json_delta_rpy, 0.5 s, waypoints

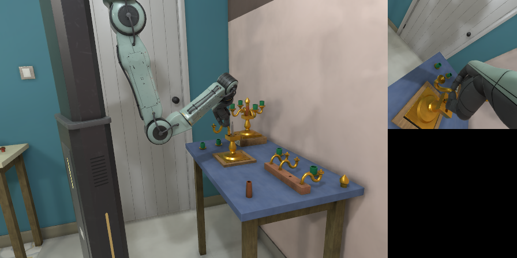R 519 -5 179, 28 -3 -96, 32 94 6, 0, tips 22 43 128, 25 65 131, 8 54 76, -14 52 68. Base. Camera -294 -857 470, 58 78 -25, 80 -60 -5

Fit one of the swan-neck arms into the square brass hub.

{"arm": {"position": {"x": -0.5, "y": -0.2, "z": -11.4}, "rotation": {"roll": -0.1, "pitch": 0.0, "yaw": -0.1}, "grip": 0.01, "thumb": {"thumb_x": 3.0, "thumb_y": 20.4, "thumb_z": -12.2}, "index": {"index_x": 5.1, "index_y": -19.9, "index_z": -13.6}, "middle": {"middle_x": 0.0, "middle_y": 0.1, "middle_z": 0.0}, "ring": {"ring_x": 0.0, "ring_y": 0.1, "ring_z": 0.0}}}
